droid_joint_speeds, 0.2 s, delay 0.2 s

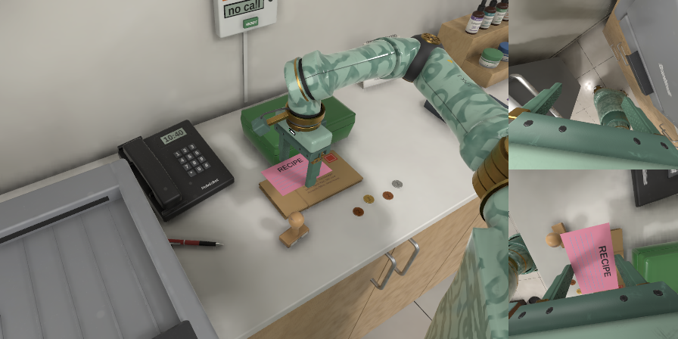R joints 106 70 -83 121 139 -122 46, 422 -318 996, 1 1 -100, 74 -67 0, 76. L joints 116 55 -90 87 145 -130 80, 532 355 1057, 0 0 -100, 0 -100 0, 110. Torso joints 263. Camera 382 220 1546, 16 -67 -72, -97 -24 1

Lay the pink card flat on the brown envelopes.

[-0.46, 0.33, -0.06, 0.05, -0.67, 0.58, -0.46, 0.32, 0.00, 0.00, 0.00, 0.00, 0.00, 0.00, 0.00, 0.00, 0.000]
